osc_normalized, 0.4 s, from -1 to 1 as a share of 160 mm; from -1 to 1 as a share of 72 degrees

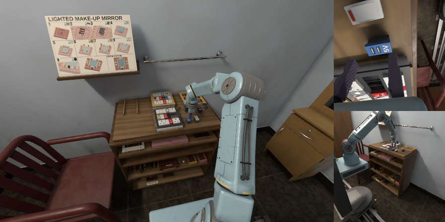R 614 -93 864, 0 0 -100, -100 -1 0, 53. Base. Head -11 40. Camera 24 169 1436, 76 -14 -64, -19 -98 0

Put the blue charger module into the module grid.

[-0.005, -0.009, -0.014, 0.000, 0.000, 0.000, -0.47, 0.000, 0.000, 0.000, 0.000, 0.000]
